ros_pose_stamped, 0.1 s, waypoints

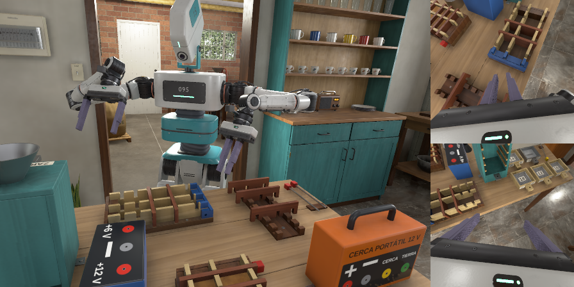R 492 -215 231, 57 0 -82, 0 -100 0, 128. L 475 255 123, 47 -23 -85, -44 -90 0, 23. Base. Camera 1302 382 486, -93 -18 -31, -20 98 4
right_pose: {position: {x: 0.4924, y: -0.2151, z: 0.2314}, orientation: {x: -0.954, y: 0.001, z: -0.300, w: 0.000}}
right_gripper: {position: 0.1280}
left_pose: {position: {x: 0.4752, y: 0.2550, z: 0.1230}, orientation: {x: 0.937, y: -0.218, z: 0.265, w: 0.063}}
left_gripper: {position: 0.0231}
base: {forward: 0.0000, left: 0.0000, turn_left: 0.000}

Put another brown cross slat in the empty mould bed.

right_pose: {position: {x: 0.4924, y: -0.2150, z: 0.2314}, orientation: {x: -0.954, y: 0.002, z: -0.299, w: 0.000}}
left_pose: {position: {x: 0.4457, y: 0.2875, z: 0.1226}, orientation: {x: 0.907, y: -0.326, z: 0.252, w: 0.091}}
